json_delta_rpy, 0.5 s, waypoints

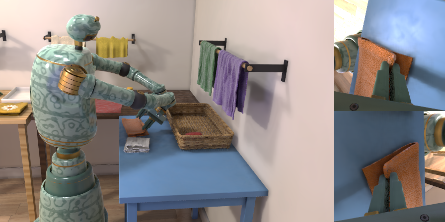R 415 40 34, -62 -7 -78, -77 -9 63, 4. L 395 238 32, -62 -7 -78, 77 8 -63, 4. Base. Camera 253 -1606 715, 16 93 -33, 99 -16 4

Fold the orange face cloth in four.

{"right": {"position": {"x": 4.5, "y": 0.9, "z": -7.6}, "rotation": {"roll": -0.1, "pitch": 0.1, "yaw": 0.0}, "grip": 0.00}, "left": {"position": {"x": 5.2, "y": 0.8, "z": -7.5}, "rotation": {"roll": -0.4, "pitch": 0.4, "yaw": 0.0}, "grip": 0.00}, "base": {"forward": 0.0, "left": 0.2, "turn_left": 0.0}}
